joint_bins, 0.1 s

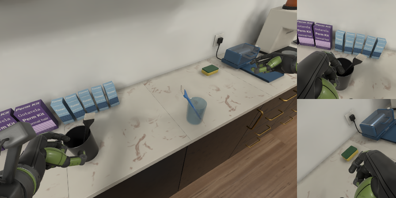R joints -16 80 29 128 -130 56 -61, 488 -364 230, 67 56 -50, 59 -80 -10, 33, tips 15 14 109, 15 80 111, 6 44 74, -10 40 66, -21 39 59. L joints 18 69 14 122 74 -76 71, 456 329 242, 31 -60 -74, -89 -45 0, 33, tips 15 -13 110, 16 -80 111, 6 -44 74, -10 -40 66, -22 -39 59. Torso joints 416. Camera 193 231 559, 68 -29 -67, -45 -89 -7

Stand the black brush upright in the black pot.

done
